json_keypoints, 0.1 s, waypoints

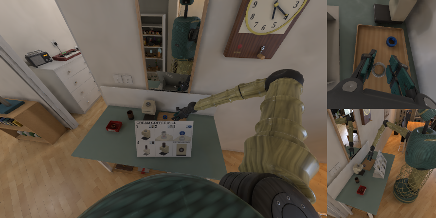R 715 -381 857, 42 40 -82, 69 -73 0, 37. Base. Head -21 44. Camera 127 -34 1629, 67 -26 -70, -36 -93 0
{"arm": {"points": [664.2, -428.5, 955.3, 694.9, -359.9, 857.5, 734.2, -401.6, 857.3]}, "base": [0.0, 0.0, 0.000], "head": [-0.372, 0.772]}

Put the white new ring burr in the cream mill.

{"arm": {"points": [694.1, -386.1, 988.1, 732.7, -324.7, 889.6, 762.6, -361.8, 889.7]}, "base": [0.4, 0.0, 0.000], "head": [-0.370, 0.771]}
